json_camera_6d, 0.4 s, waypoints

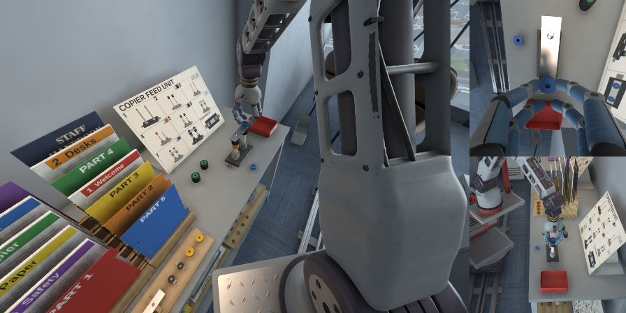R 48 -148 709, 0 67 74, -90 -32 29, 22, tips 19 -18 147, 18 19 147, -18 13 145, -18 -12 145. Head -9 47. Camera 574, 0 -68 -73
{"arm": {"position": [0.048, -0.148, 0.709], "rotation": [-0.435, 0.666, -0.606, -0.900, -0.324, 0.291], "gripper": 0.022, "thumb": [0.019, -0.018, 0.147], "index": [0.018, 0.019, 0.147], "middle": [-0.018, 0.013, 0.145], "ring": [-0.018, -0.012, 0.145]}, "head": [-0.162, 0.825]}

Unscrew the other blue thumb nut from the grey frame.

{"arm": {"position": [0.032, -0.148, 0.709], "rotation": [0.444, 0.663, -0.603, -0.896, 0.326, -0.302], "gripper": 0.006, "thumb": [0.019, -0.014, 0.146], "index": [0.018, 0.013, 0.145], "middle": [-0.018, 0.013, 0.145], "ring": [-0.018, -0.012, 0.145]}, "head": [-0.164, 0.824]}
